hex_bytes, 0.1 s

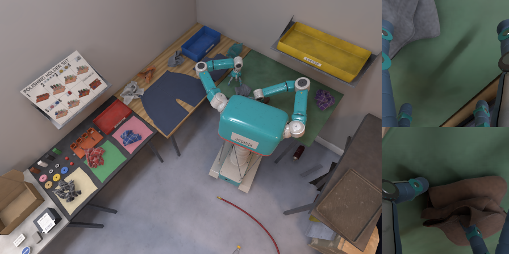R 445 1527 971, 20 95 24, 61 -31 73, 53, tips 0 -33 123, 97 0 108, 0 33 123, -97 0 108. L 266 1473 1190, -2 100 1, -77 -1 -64, 126, tips 0 73 123, 73 0 123, 0 -72 123, -68 0 126. Base. Camera 2350, -7 89 45, 100 8 0

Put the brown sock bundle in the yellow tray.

7FF81180D800800800A5D80081E8008008008008007E8800800800800800800800800800800000800800800800800800800800800800800800800800800
